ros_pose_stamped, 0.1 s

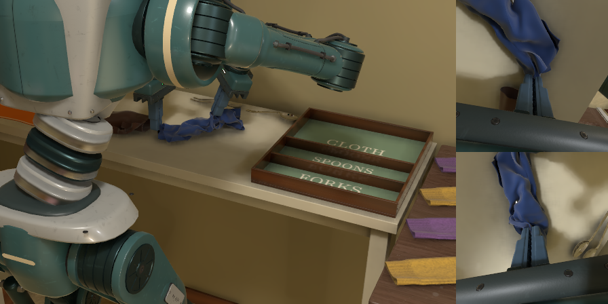R 475 -78 58, 2 37 -93, 68 67 28, 2. L 400 45 28, -1 0 -100, -100 6 1, 2. Base. Camera -886 -650 719, 82 33 -46, 38 -93 1
right_pose: {position: {x: 0.4750, y: -0.0784, z: 0.0575}, orientation: {x: -0.363, y: -0.913, z: -0.177, w: 0.062}}
right_gripper: {position: 0.0025}
left_pose: {position: {x: 0.4002, y: 0.0455, z: 0.0283}, orientation: {x: 0.685, y: -0.728, z: -0.006, w: 0.004}}
left_gripper: {position: 0.0023}
base: {forward: 0.0000, left: 0.0000, turn_left: 0.000}

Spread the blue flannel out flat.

right_pose: {position: {x: 0.4753, y: -0.0837, z: 0.0560}, orientation: {x: -0.362, y: -0.914, z: -0.174, w: 0.061}}
right_gripper: {position: 0.0046}
left_pose: {position: {x: 0.4002, y: 0.0454, z: 0.0283}, orientation: {x: 0.685, y: -0.729, z: -0.006, w: 0.004}}
left_gripper: {position: 0.0000}
base: {forward: 0.0000, left: 0.0001, turn_left: 0.000}
